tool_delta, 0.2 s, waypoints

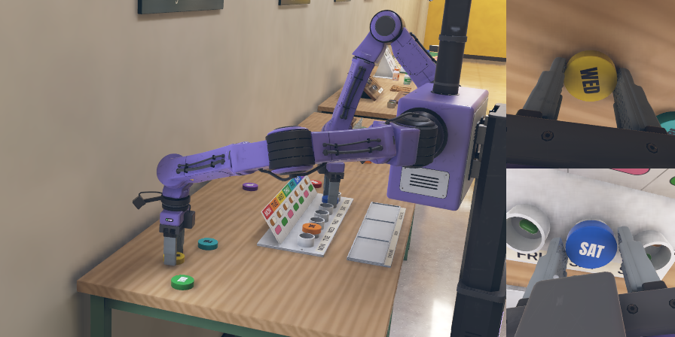R 279 630 1951, 0 100 0, -11 0 99, 55. L -151 653 1491, 0 100 0, 16 0 99, 50. Base. Camera 660, 2 27 96, 100 -6 0

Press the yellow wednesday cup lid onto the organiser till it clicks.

R500500500500500500510 L500500499500500500487 B500500500
